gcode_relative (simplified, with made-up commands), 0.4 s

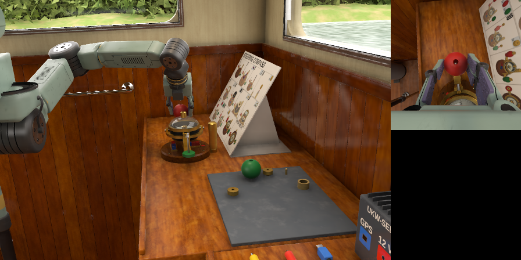R 681 258 936, 15 57 -81, 97 -26 0, 49. Base. Camera 437 -937 1266, 22 92 -32, 97 -25 -4

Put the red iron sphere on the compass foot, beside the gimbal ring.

G91 G1 X0.0 Y-0.3 Z-9.8 A0.0 B0.0 C0.0 S40.7
